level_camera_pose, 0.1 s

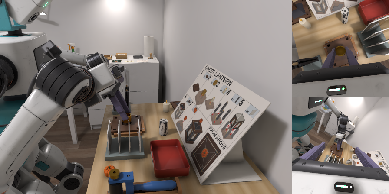R -138 202 525, -3 40 92, 89 -41 21, 128. L -89 408 751, 43 90 -5, -12 0 -99, 42. Camera 469, 0 40 92, 100 0 0
R466550381497540592589459521128 L478602438543590495488500401042

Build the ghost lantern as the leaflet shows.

R466551381 L477604437543590495488500401032
